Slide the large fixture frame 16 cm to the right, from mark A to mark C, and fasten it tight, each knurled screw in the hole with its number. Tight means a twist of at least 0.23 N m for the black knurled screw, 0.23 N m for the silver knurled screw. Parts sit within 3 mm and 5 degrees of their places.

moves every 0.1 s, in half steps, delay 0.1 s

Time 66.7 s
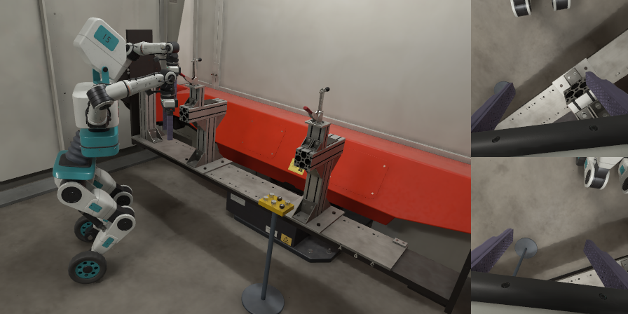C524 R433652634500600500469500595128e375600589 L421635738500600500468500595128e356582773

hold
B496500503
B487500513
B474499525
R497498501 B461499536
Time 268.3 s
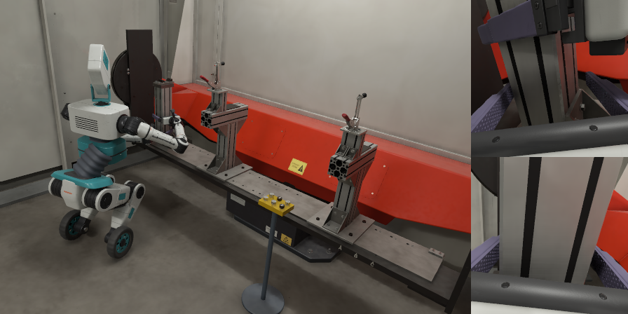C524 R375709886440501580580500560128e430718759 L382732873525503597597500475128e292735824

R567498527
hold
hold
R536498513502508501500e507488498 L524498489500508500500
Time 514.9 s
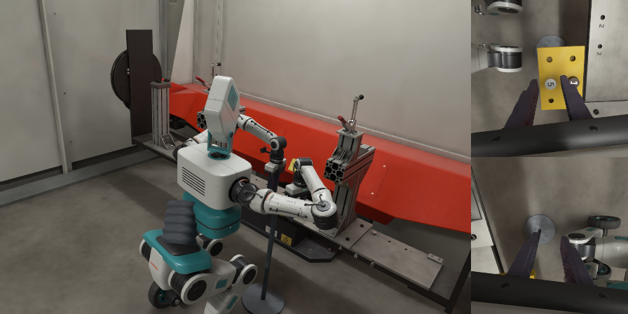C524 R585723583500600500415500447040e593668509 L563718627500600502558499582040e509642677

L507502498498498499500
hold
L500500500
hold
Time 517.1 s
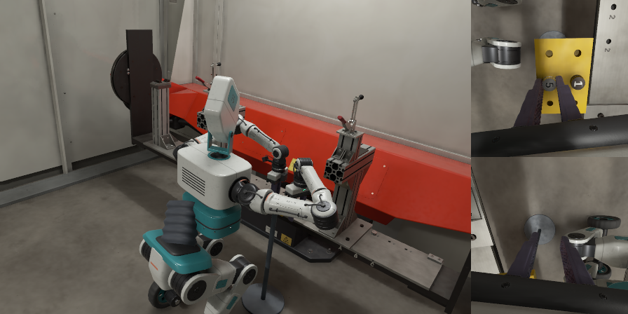C524 R585723583500600500415500447040e593668509 L566728626500600500556500583023e513648677

R499500504 L499456504498496499500e485476500
R493494529500494500500 L486456517492476498500e469474526
R487488561500490500500 L468462534487456496500
R482482591500488500500 L447468557480448496500
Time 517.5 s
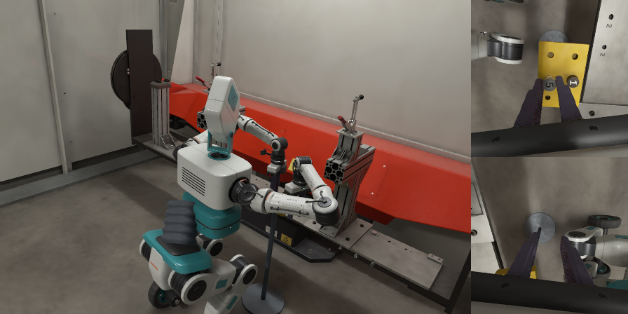C524 R584722587500600500417500445040e594666512 L563719628502600496545503589023e509643679

R479480609500488500500 L429474572478448497500e396486600
R475480620500488500500 L419480580477448499500e378494596
R474482624502488501500 L414484580480448502500e371504584
R475488620504488501500 L410490581481444507500e368512568
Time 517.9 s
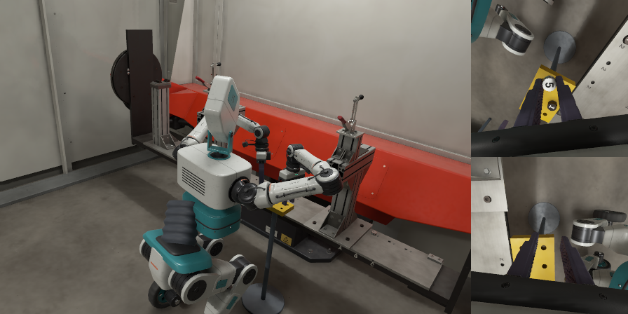C524 R579718612500600499422499437040e600650537 L547713644509598482506518598023e486639700

R478496611502488501500 L408494580484438510500e364518552
R485508583502490501500 L407498582487430515500e365520536
R490516553503492499500 L409500583488422517500e368522520
R496512526504494499500 L414502576492414520500
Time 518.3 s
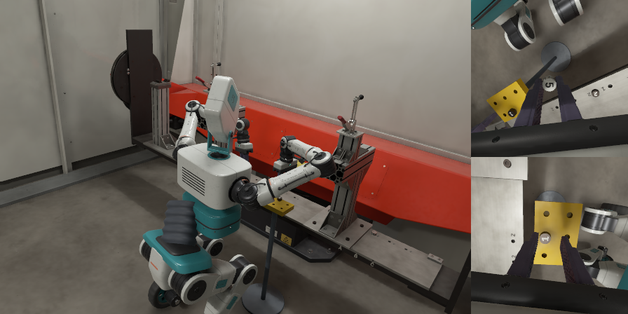C524 R575718633500600499428499431040e599644561 L527712662514596475456528585023e455643712

L420504569495408524500
L435504560499408525500
L447504549503408524500e450496485
L459504538506410523500e473488485
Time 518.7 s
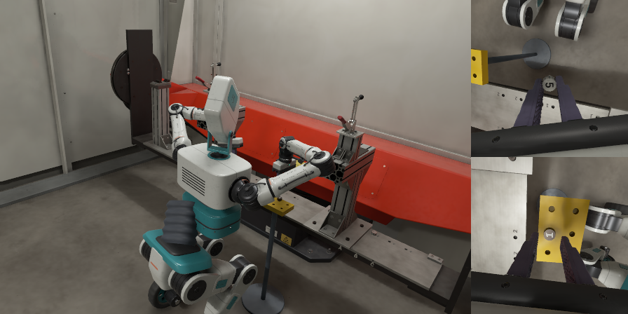C524 R574719635500600500429500429040e599645564 L511713676514597481408520535023e432649712

L472502529506412521500e494494494
L483502520508412521500
L490500512509412519500
L498498506510410516500
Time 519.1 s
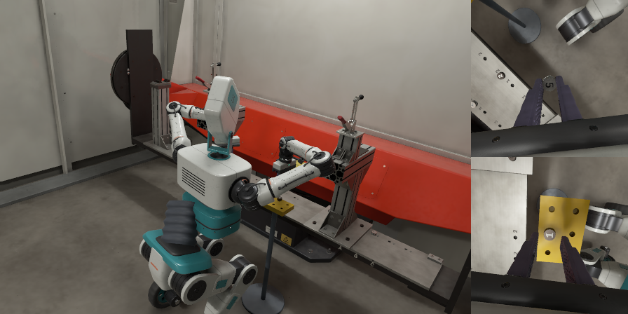C524 R574719635500600500429500430040e599645564 L505714681506600494405504469023e429646710

L504498501509416513500e532450478
L504498499505448506500
hold
hold
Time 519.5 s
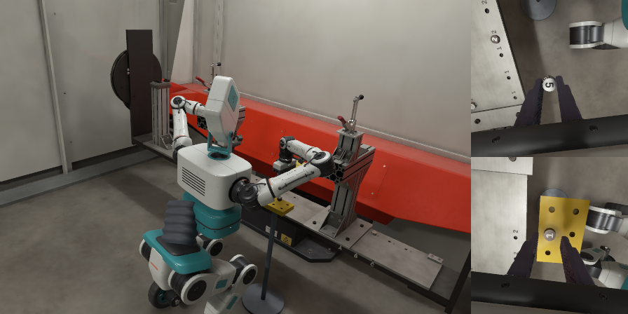C524 R574719635500600500429500430040e599645564 L506713681500600500431500427023e435637706

L503500499500500500500
hold
L500500500
R500502500
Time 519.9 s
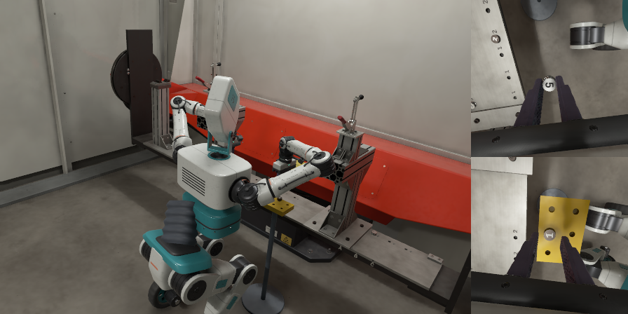C524 R574719635500600500429500430040e599645564 L506713681500600500431500427023e435637706

R500516500
R500530500
R500534500
R500530500
